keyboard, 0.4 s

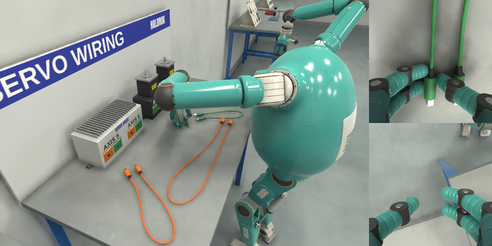R 562 504 1398, -1 100 0, -67 -1 -74, 27, tips 0 -22 145, 12 21 147, -12 21 147. L -22 682 998, -2 100 -5, 98 3 19, 10, tips 0 15 145, 12 -11 146, -12 -14 146. Base. Camera 699, 0 57 82, 100 0 0

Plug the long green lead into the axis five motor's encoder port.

R> x1 L> r4 w1 x10 thumb 0 -10 -5 index 0 7 -4 middle 0 8 -3
